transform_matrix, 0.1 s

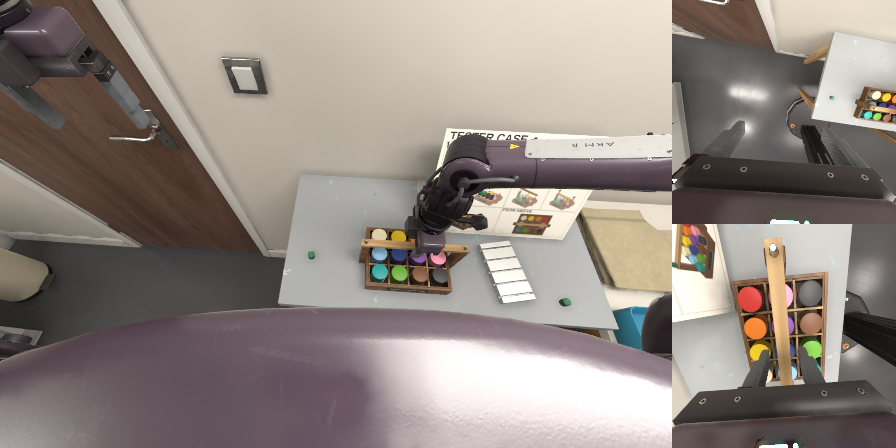R 378 -196 128, 0 0 -100, -100 7 0, 40. L 421 333 472, 0 0 -100, 0 -100 0, 110. Base. Head 0 62. Camera 120 0 728, 47 0 -88, 0 -100 0
right matrix: -0.069 -0.998 0.003 0.378 -0.998 0.069 0.004 -0.196 -0.004 -0.003 -1.000 0.128; gripper: 0.040
left matrix: 1.000 0.000 -0.002 0.421 0.000 -1.000 -0.001 0.333 -0.002 0.001 -1.000 0.472; gripper: 0.110
base: 0.000 0.000 0.000
head: 0.000 1.083

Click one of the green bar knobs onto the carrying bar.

right matrix: -0.068 -0.998 0.004 0.379 -0.998 0.068 0.005 -0.194 -0.005 -0.004 -1.000 0.139
left matrix: 1.000 0.000 -0.002 0.421 0.000 -1.000 0.000 0.333 -0.002 0.000 -1.000 0.472
head: 0.002 1.081
